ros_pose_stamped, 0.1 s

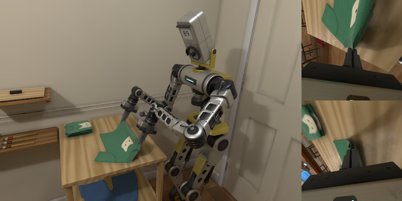R 444 -249 874, 46 1 -89, -89 -1 -46, 3. L 436 49 873, 46 1 -89, -89 -1 -46, 4. Base. Camera 762 943 1488, -37 -86 -36, -92 39 2
right_pose: {position: {x: 0.4442, y: -0.2491, z: 0.8737}, orientation: {x: -0.691, y: 0.683, z: -0.166, w: 0.170}}
right_gripper: {position: 0.0034}
left_pose: {position: {x: 0.4356, y: 0.0494, z: 0.8727}, orientation: {x: -0.692, y: 0.682, z: -0.167, w: 0.170}}
left_gripper: {position: 0.0035}
base: {forward: 0.0000, left: 0.0000, turn_left: 0.000}

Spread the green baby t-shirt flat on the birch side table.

right_pose: {position: {x: 0.4376, y: -0.2496, z: 0.8656}, orientation: {x: -0.689, y: 0.681, z: -0.173, w: 0.177}}
right_gripper: {position: 0.0014}
left_pose: {position: {x: 0.4283, y: 0.0496, z: 0.8656}, orientation: {x: -0.690, y: 0.680, z: -0.175, w: 0.178}}
left_gripper: {position: 0.0001}
